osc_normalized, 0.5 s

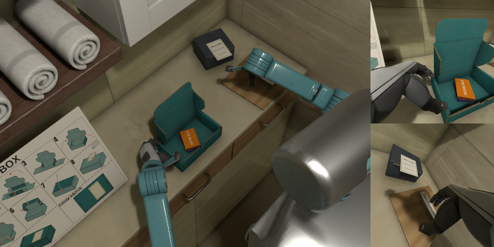R 504 -383 945, 0 -3 -100, 49 -87 2, 61, tips 15 9 124, 21 85 125, 4 85 125. L 513 30 929, 0 -63 -78, -100 -4 3, 70, tips 17 -4 124, 23 -88 125, 4 -90 125. Base. Camera 30 366 2010, 40 -35 -84, -71 -71 -4

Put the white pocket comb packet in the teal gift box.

[0.112, -0.297, -0.032, 0.029, -0.004, -0.523, -0.28, 0.000, 0.000, 0.000, 0.000, 0.000, 0.000, 0.000, 0.000, 0.000, 0.000, 0.000, 0.000, 0.000, 0.000, 0.000, -0.46, 0.000, 0.000, 0.000, 0.000, 0.000, 0.000, 0.000, 0.000, 0.000, 0.000, 0.000, 0.000]
